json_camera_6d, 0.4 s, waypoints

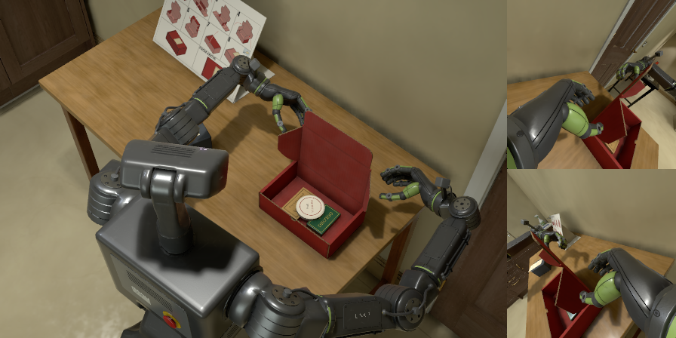R 339 43 1616, -87 14 47, 20 -77 61, 50, tips 15 15 125, 21 79 126, 4 80 125, -12 80 122, -27 82 109. L 115 -119 1741, 26 95 -16, -95 22 -20, 50, tips 15 -14 125, 21 -79 126, 4 -79 125, -12 -80 122, -27 -81 109. Base. Camera 1497, -1 -60 -80
{"right": {"position": [0.339, 0.043, 1.616], "rotation": [-0.450, -0.624, -0.639, 0.204, -0.768, 0.607], "gripper": 0.050, "thumb": [0.015, 0.015, 0.125], "index": [0.021, 0.079, 0.126], "middle": [0.004, 0.080, 0.125], "ring": [-0.012, 0.080, 0.122], "little": [-0.027, 0.082, 0.109]}, "left": {"position": [0.115, -0.119, 1.741], "rotation": [0.154, -0.203, -0.967, -0.955, 0.222, -0.198], "gripper": 0.050, "thumb": [0.015, -0.014, 0.125], "index": [0.021, -0.079, 0.126], "middle": [0.004, -0.079, 0.125], "ring": [-0.012, -0.080, 0.122], "little": [-0.027, -0.081, 0.109]}, "base": [0.000, 0.000, 0.000]}

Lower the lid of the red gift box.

{"right": {"position": [0.340, 0.043, 1.616], "rotation": [-0.450, -0.624, -0.639, 0.204, -0.768, 0.607], "gripper": 0.050, "thumb": [0.015, 0.014, 0.125], "index": [0.021, 0.079, 0.126], "middle": [0.004, 0.080, 0.126], "ring": [-0.012, 0.081, 0.122], "little": [-0.027, 0.082, 0.109]}, "left": {"position": [0.115, -0.118, 1.740], "rotation": [0.154, -0.202, -0.967, -0.955, 0.222, -0.199], "gripper": 0.051, "thumb": [0.015, -0.014, 0.124], "index": [0.021, -0.079, 0.126], "middle": [0.004, -0.079, 0.125], "ring": [-0.012, -0.080, 0.122], "little": [-0.028, -0.081, 0.110]}, "base": [0.000, 0.000, 0.000]}
